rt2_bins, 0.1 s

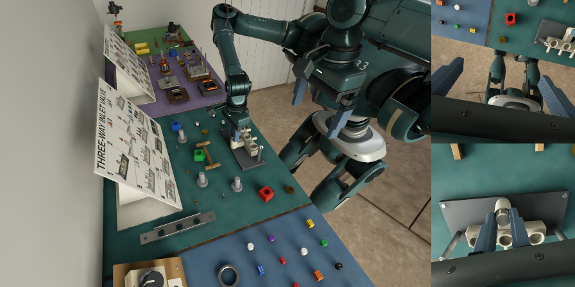R 390 -85 65, 1 0 -100, 13 -99 0, 19. L 316 157 317, 0 0 -100, 0 -100 0, 110. Base. Camera 636 442 617, -22 -67 -71, -94 34 -3

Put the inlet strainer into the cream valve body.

0 127 128 128 128 128 128 185 128 128 128 128 128 128 0 128 128 128
